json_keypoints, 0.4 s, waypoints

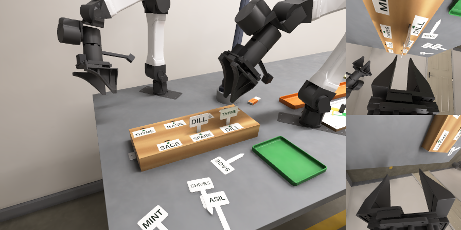R 338 -327 975, 40 25 -88, 22 91 36, 75. L 255 63 994, 52 -46 -72, 66 75 0, 30. Camera 801 178 1273, -74 -42 -53, -47 88 -4
{"right": {"points": [289.9, -357.3, 1080.4, 327.9, -370.1, 957.7, 348.8, -284.0, 992.0]}, "left": {"points": [193.0, 118.1, 1080.4, 271.8, 81.5, 993.9, 238.3, 43.7, 994.1]}}

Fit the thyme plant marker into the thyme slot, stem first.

{"right": {"points": [289.9, -357.3, 1080.5, 327.9, -370.1, 957.8, 348.9, -284.0, 992.1]}, "left": {"points": [174.6, 135.6, 1070.4, 253.4, 99.0, 983.9, 220.0, 61.2, 984.1]}}
